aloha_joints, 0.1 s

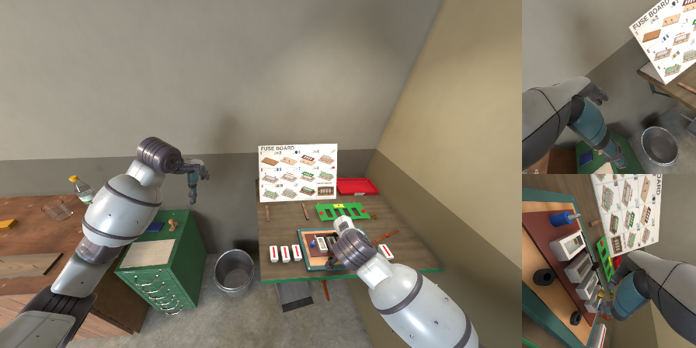R joints 18 42 -30 127 -14 -86 13, 566 -333 71, 20 -68 -71, 97 23 6, 16, tips 21 32 153, 23 84 155, 9 54 93. L joints 37 37 -12 119 33 -96 26, 649 298 210, 0 0 -100, -100 0 0, 119, tips 21 13 152, 30 -130 154, 6 -130 154. Torso joints 551. Base. Camera 139 7 684, 79 6 -61, 8 -100 0
[0.647, 0.650, -0.204, 2.077, 0.577, -1.680, 0.453, 1.00, 0.021, 0.013, 0.152, 0.030, -0.130, 0.154, 0.006, -0.130, 0.154, 0.313, 0.739, -0.516, 2.220, -0.240, -1.493, 0.223, 0.14, 0.021, 0.032, 0.153, 0.023, 0.084, 0.155, 0.009, 0.054, 0.093, 0.551, 0.000, 0.000, 0.000]

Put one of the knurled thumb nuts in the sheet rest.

[0.647, 0.650, -0.204, 2.078, 0.577, -1.680, 0.453, 1.00, 0.021, 0.013, 0.152, 0.030, -0.130, 0.154, 0.006, -0.130, 0.154, 0.294, 0.742, -0.522, 2.211, -0.264, -1.452, 0.241, 0.13, 0.021, 0.033, 0.153, 0.023, 0.084, 0.155, 0.009, 0.054, 0.093, 0.551, 0.000, 0.000, 0.000]
